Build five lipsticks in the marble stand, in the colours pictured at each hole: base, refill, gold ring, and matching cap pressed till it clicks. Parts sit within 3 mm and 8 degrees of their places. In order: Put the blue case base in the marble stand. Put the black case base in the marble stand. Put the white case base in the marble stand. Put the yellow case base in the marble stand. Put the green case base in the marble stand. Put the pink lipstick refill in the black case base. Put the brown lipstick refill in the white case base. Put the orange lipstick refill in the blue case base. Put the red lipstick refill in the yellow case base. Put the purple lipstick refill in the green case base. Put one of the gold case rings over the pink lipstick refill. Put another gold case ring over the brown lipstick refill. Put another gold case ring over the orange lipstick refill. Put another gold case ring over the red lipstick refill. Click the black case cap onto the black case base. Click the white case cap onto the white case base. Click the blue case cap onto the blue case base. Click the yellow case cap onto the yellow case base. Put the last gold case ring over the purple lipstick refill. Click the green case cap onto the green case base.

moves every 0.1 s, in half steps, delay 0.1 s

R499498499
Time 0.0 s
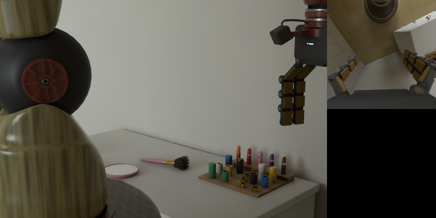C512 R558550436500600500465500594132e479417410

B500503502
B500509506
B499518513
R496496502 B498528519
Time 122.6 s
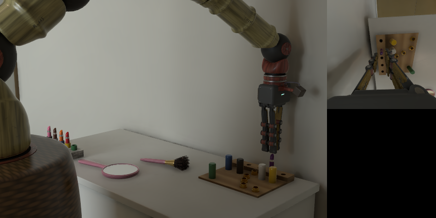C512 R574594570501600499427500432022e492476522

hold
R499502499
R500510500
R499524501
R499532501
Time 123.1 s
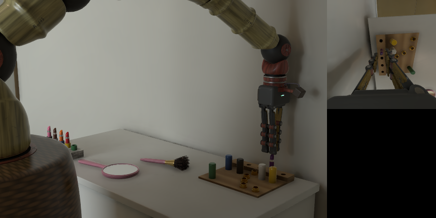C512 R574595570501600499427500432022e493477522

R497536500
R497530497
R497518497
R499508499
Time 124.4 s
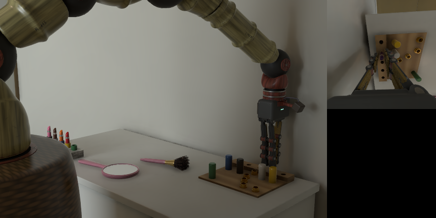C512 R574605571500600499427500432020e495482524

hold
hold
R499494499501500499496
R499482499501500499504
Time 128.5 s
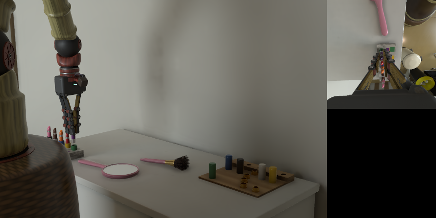C512 R420594623501600500427501431011e413449549

hold
hold
R500498497
R500502497
R500506497
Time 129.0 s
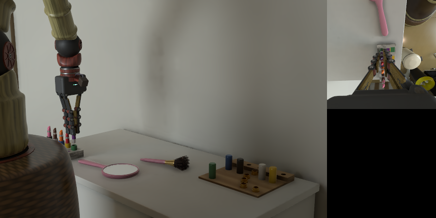C512 R421594623501600500427501431011e413449549

R500508497
R500508497
R500508497
R500506497
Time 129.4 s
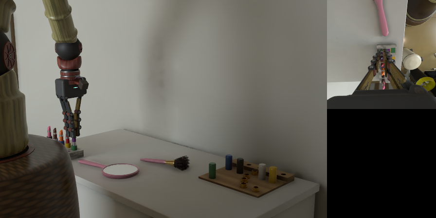C512 R421596623501600499427500431010e413451550

R500506497
R500508497
R500508497
R500508497
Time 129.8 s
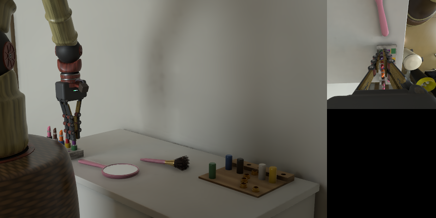C512 R421599623501600499427500431010e414452551

R500508497
R500508497
R500506497
R500504497
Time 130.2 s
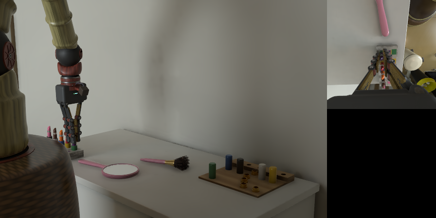C512 R421601623501600499427501431010e414454552

hold
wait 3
R500496497500500500516
hold
hold
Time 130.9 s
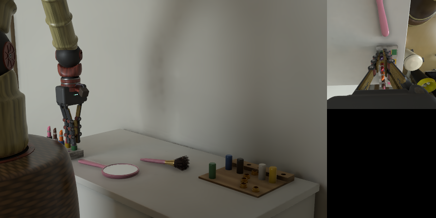C512 R421602623501600500427501431010e414454552

hold
hold
hold
R500494497
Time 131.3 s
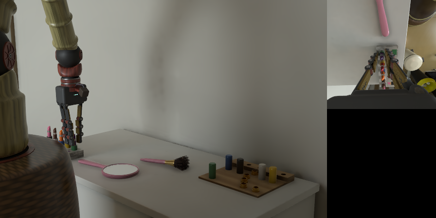C512 R421602623501600499427500431027e414454552

R500484497
R500468497
R500448497
R503434494
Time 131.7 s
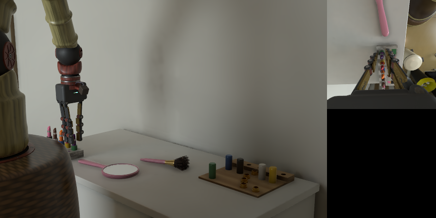C512 R421599623501600500427501431027e414452551

R519440485
R540460472
R570480456
R592490441
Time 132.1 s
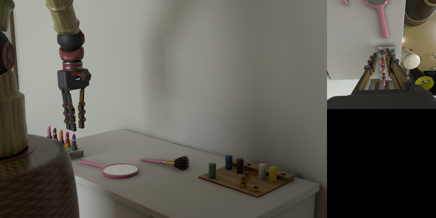C512 R425588620501600500427501431027e415445545

R606494432
R610496428
R611496426
R613498428
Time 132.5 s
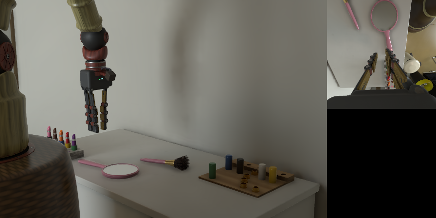C512 R443587609501600500427500431027e426441537

R614496429
R613498428
R611498426
R613498428
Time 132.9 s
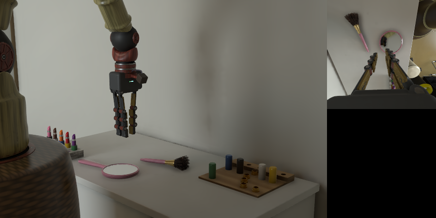C512 R470587592500600500427500431027e437440530

R613496428
R614496426
R614498426
R613500428
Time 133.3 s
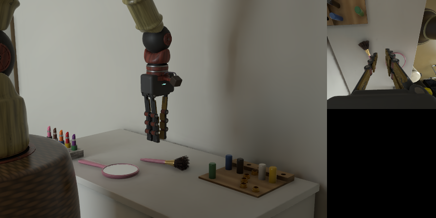C512 R494587577500600500427500431027e449440523

R613502428
R614504429
R613508428
R613512428
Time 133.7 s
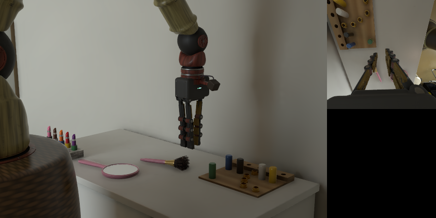C512 R515588564500600500427500431027e462443516

R613520428
R610528431
R600542438
R586552447
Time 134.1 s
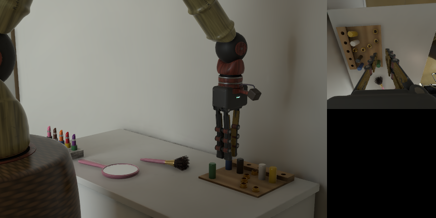C512 R542592548500600500427500431027e476450510

R558556462
R533548479
R513534493
R501520499
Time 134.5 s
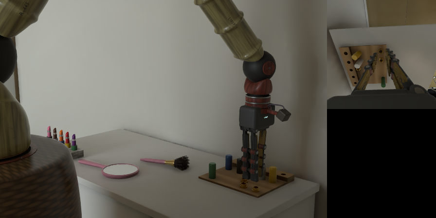C512 R555604539499600500427499431027e487461508

R497508500
hold
hold
hold
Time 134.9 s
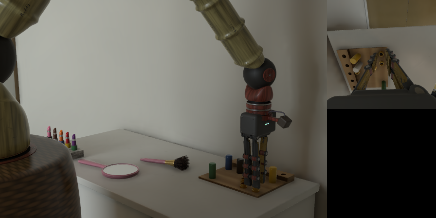C512 R556607539500600500427500431027e488463508

hold
R497496503
hold
R496496502
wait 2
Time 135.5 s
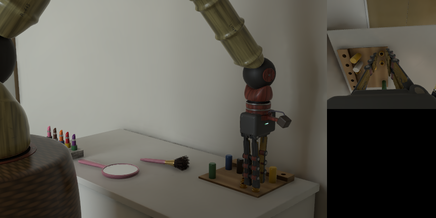C512 R556607540501600500427500431027e488463508

hold
R499506499
R499514499
R497518500
R497512500
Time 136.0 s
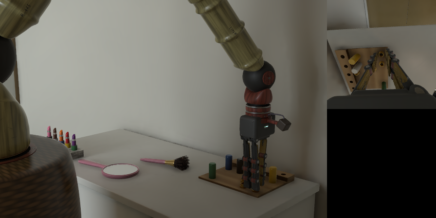C512 R556609539500600500427500431027e488464509

R497506500
hold
hold
hold
R497496500500500500483
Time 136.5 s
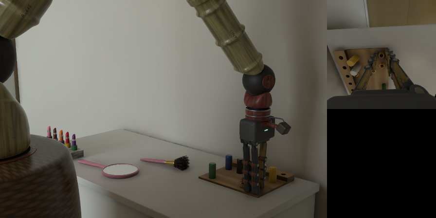C512 R556611540501600500427500431027e489466509

hold
hold
hold
hold
hold
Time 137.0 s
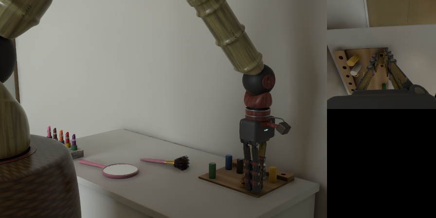C512 R556611540500600500427500431016e489466509

hold
hold
R499490499500500500494
R497476500500500500504
R493454502
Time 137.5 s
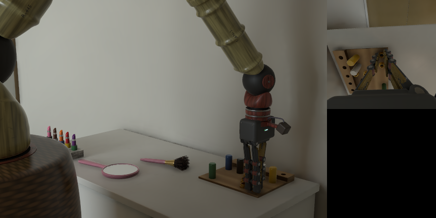C512 R556611540500600500427500431015e489466509

R487426507
R472412518
R453410532500500500500
R428428547
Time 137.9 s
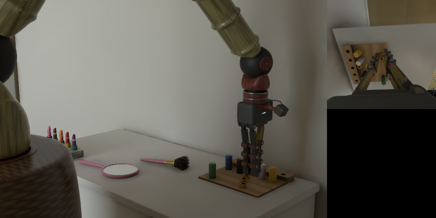C512 R553598541501600500427501431015e483456508

R410450563
R397474571
R392490574
R389498576
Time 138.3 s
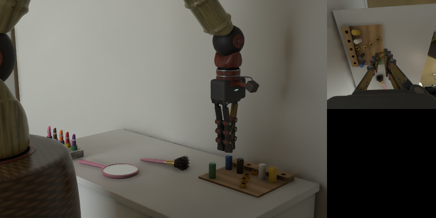C512 R536587553502600500427501432015e470446512

R389498576
R390498575
R389498574
R389498574
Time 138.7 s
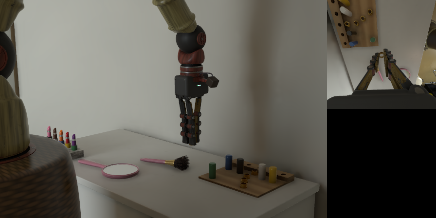C512 R515587568502600499427501432015e458442519

R389498574
R390500575
R390498575
R390498575
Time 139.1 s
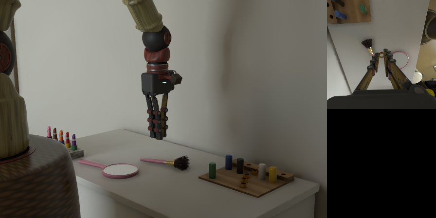C512 R489587586502600499427501431015e446441527

R390498575
R390498575
R389498574
R389498574
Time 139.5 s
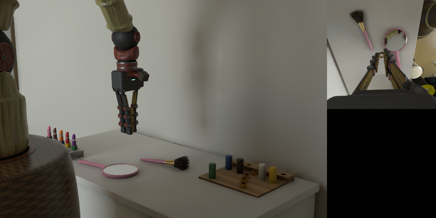C512 R466587602502600499427501431015e435442535

R390498575
R390498575
R390498575
R390498575
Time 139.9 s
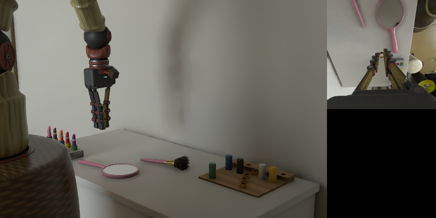C512 R443587618502600499427501432015e424445543

R389498574
R389496574
R390496575
R393498572
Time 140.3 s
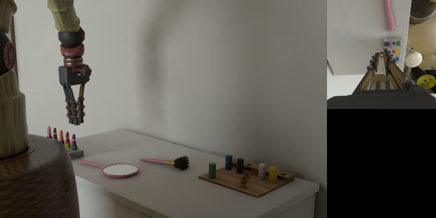C512 R419587634502600499427501432015e412451552

R399498569
R414502556
R436510541
R461516524
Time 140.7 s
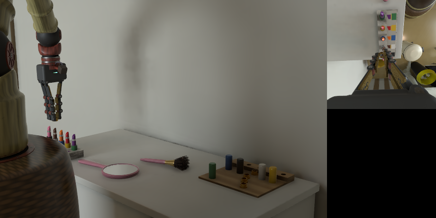C512 R398587648502600499427501432015e402460560

R485514510
R496508502
R500502497501500501500
hold
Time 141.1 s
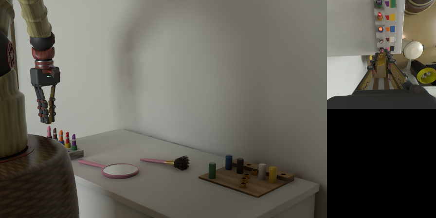C512 R393591652501600499427501432015e399464563

R500496497
hold
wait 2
R503496494
hold
